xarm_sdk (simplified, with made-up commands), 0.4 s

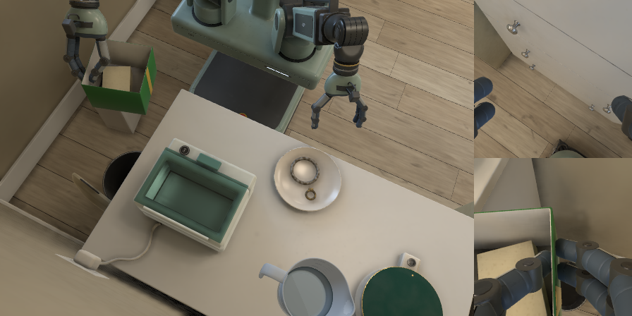R 644 -167 1043, 63 22 -74, 32 -95 0, 0, tips 0 -6 146, 12 8 146, -12 9 147. L 410 395 895, 42 27 -87, 53 -85 0, 99, tips 0 59 146, 12 -58 147, -12 -58 146. Camera 951 328 1797, -34 -13 -93, -43 90 3
right.set_servo_cartesian([643.7, -167.0, 1043.0, 180.0, -42.0, 18.8])
right.set_gripper_position(0)
right.move_thumb(0.0, -6.1, 145.7)
right.move_index(11.5, 8.2, 146.2)
right.move_middle(-11.5, 8.7, 147.1)
left.set_servo_cartesian([410.0, 395.2, 895.1, -179.7, -30.0, 31.7])
left.set_gripper_position(670)
left.move_thumb(0.0, 58.8, 145.6)
left.move_index(11.5, -57.9, 146.8)
left.move_middle(-11.5, -57.7, 146.5)

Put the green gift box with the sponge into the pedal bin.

right.set_servo_cartesian([658.5, -202.1, 951.4, 180.2, -41.2, 13.6])
right.move_thumb(0.0, 9.8, 137.6)
right.move_index(11.5, -3.1, 141.0)
right.move_middle(-11.5, -4.5, 141.6)
left.set_gripper_position(673)
left.move_thumb(0.0, 59.0, 145.5)
left.move_index(11.5, -57.9, 146.7)
left.move_middle(-11.5, -58.2, 146.4)
